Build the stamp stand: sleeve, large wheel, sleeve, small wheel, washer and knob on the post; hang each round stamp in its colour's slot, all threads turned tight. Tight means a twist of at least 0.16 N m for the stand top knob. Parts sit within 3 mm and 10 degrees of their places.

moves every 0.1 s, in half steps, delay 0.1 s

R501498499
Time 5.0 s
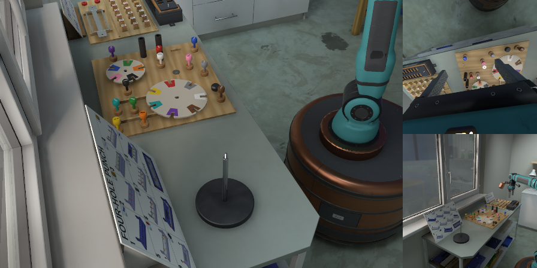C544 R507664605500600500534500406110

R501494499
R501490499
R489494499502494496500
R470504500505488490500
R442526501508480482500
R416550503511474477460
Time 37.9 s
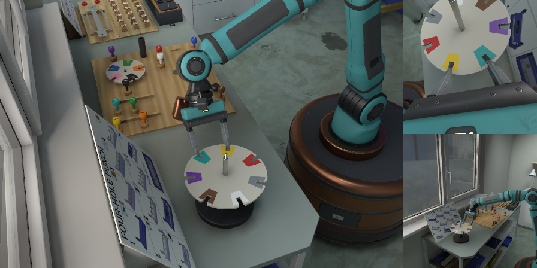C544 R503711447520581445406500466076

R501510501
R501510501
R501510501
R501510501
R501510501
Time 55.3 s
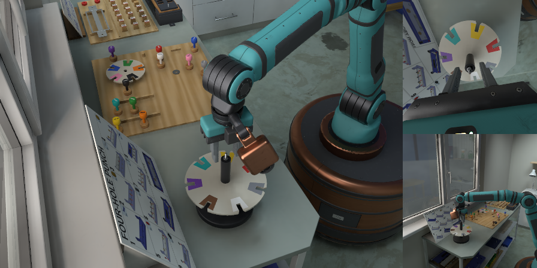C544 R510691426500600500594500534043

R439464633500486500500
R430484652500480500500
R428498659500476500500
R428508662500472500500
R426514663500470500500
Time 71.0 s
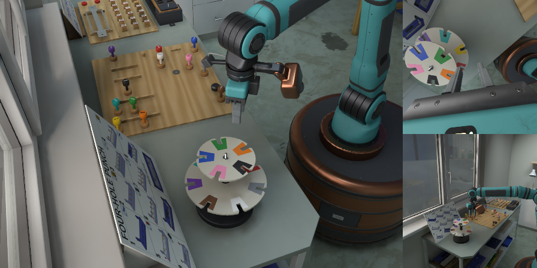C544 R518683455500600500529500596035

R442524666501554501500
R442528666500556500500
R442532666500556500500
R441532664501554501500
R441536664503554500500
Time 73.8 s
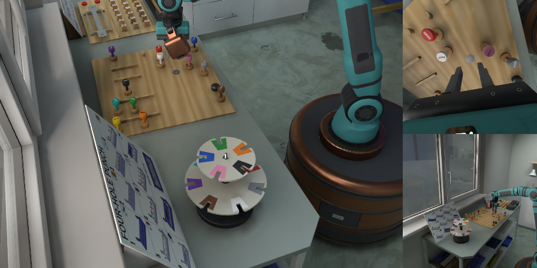C544 R472721575500600500600500500035

hold
R503498497
hold
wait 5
R501504499
R503518497
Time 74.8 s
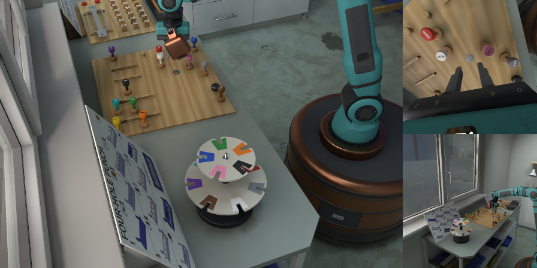C544 R472721575500600500600500500035

R502546496
R502572496
R500578497
R501570499
R503546500
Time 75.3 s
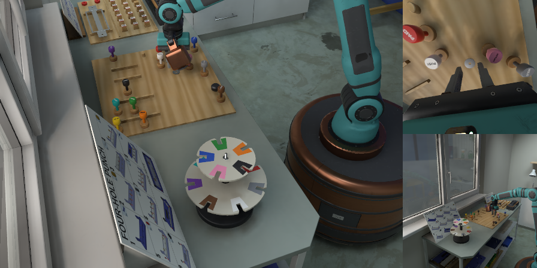C544 R472733574500600500600500500035

R504526499
R503512500
hold
R501500499
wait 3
R501498499500500500464
hold
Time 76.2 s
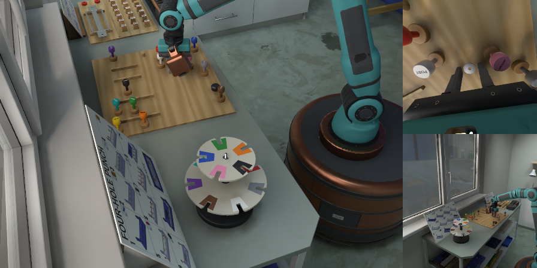C544 R472737575500600500600500500035

hold
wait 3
R501490499
R501480499
R501450499
R503420497
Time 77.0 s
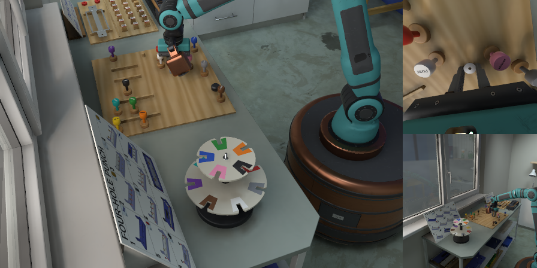C544 R472737574500600500600500500026

R506396489
R508386474
R516388437500496500500
R527394398500494500500
R537408367500490500500
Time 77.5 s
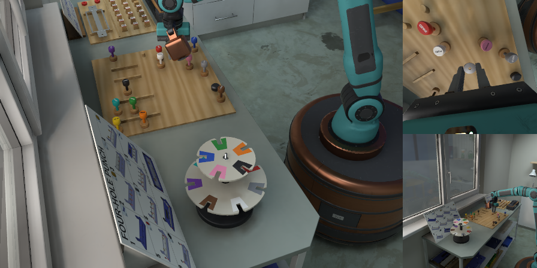C544 R473717570500600500600500500026

R540420348500488500500
R542430341500486500500
R543438335499484499500
R545444332499482499500
R544448331499480499500
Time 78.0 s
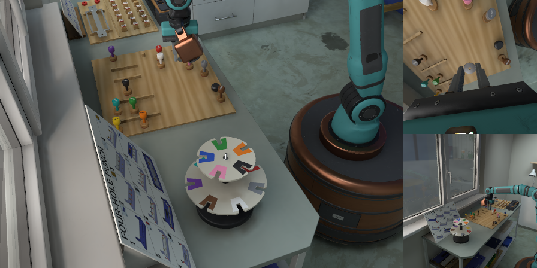C544 R481701540500600501600500509026

R546452330499480501500
R546456330499480501500
R544458328497480500500
R544460328499480499500
R544462328499480499500
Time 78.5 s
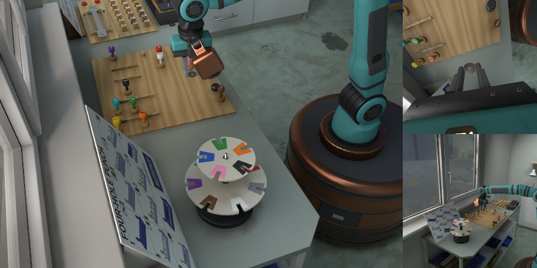C544 R490691505499600501597500523026

R544464328499480499500
R544466328497480500500
R544468328497480500500
R546470327499480501500
R544472325500480500500
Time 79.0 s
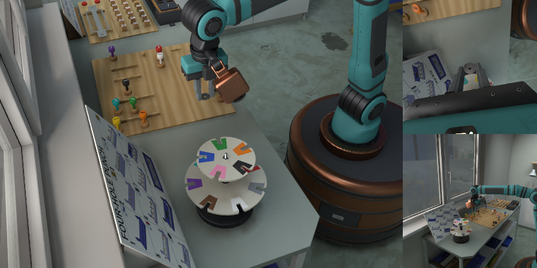C544 R500684470500600500593500537026

R544476325500482500500
R543482329499484499500
R541492345497488500500
R534502367497492500500
R523518409
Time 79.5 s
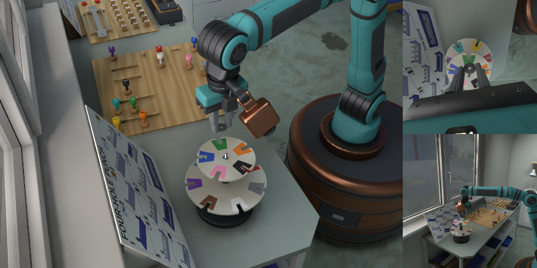C544 R509679434500600501588500548026

R513528448499496499500
R507526478
R503518494
hold
hold
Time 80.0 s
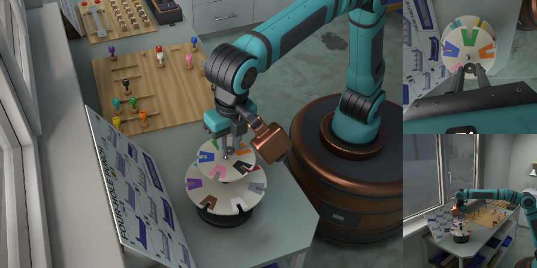C544 R512684422500600500587500550026

hold
hold
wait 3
R500496506
hold
hold
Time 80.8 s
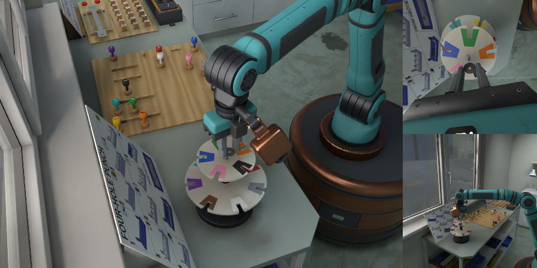C544 R512684422500600500587500550026

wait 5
R500502506
R497506511
R493514517
R493520519
R495522515
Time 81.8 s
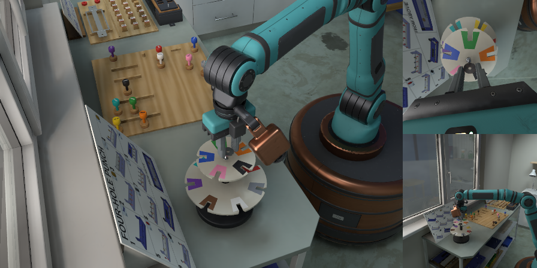C544 R511686423500600500587499550026

R498520510
R501520504
R501518501
R501514501
R501510501
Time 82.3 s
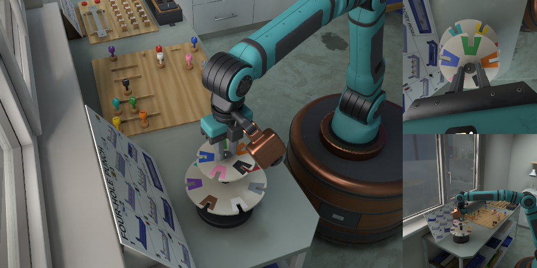C544 R511691425500600500587500550026

hold
hold
hold
R501498504500500500513
hold
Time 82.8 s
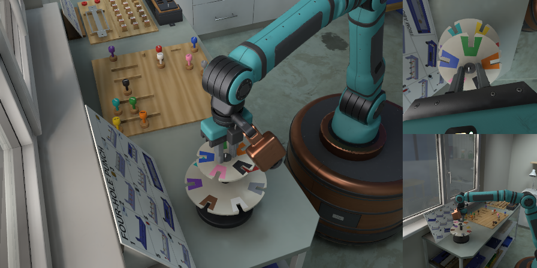C544 R511692425500600500587500550026

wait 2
R501496501
R501490501
R500482503
R501468507
R502456517
